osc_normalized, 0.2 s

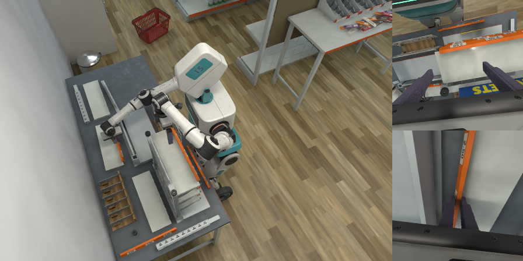R 617 -243 34, -5 -21 -98, 100 0 -5, 14. L 328 102 471, 0 0 -100, 0 100 0, 128. Base. Camera 474 897 1709, -20 -50 -84, -92 38 -1

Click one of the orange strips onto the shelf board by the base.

[-0.011, 0.001, 0.132, 0.001, -0.054, 0.000, 1.00, 0.000, 0.000, 0.000, 0.000, 0.000, 0.000, -1.00, 0.000, 0.000, 0.000]
